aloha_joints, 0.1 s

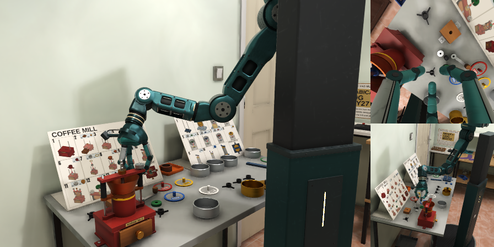R joints -72 25 80 34 -84 124, 171 466 157, 0 -1 -100, 65 -76 1, 35, tips 0 -26 152, 23 13 152, -22 13 152. Torso joints 795. Base. Camera -766 576 481, 94 -29 -18, -30 -95 -2
[-1.250, 0.431, 1.400, 0.589, -1.458, 2.156, 0.24, 0.000, -0.026, 0.152, 0.023, 0.013, 0.152, -0.022, 0.013, 0.152, 0.795, 0.000, 0.000, 0.000]

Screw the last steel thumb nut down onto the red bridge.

[-1.215, 0.418, 1.238, 0.581, -1.254, 2.123, 0.24, 0.000, -0.026, 0.152, 0.023, 0.013, 0.152, -0.023, 0.013, 0.152, 0.795, 0.000, 0.000, 0.000]
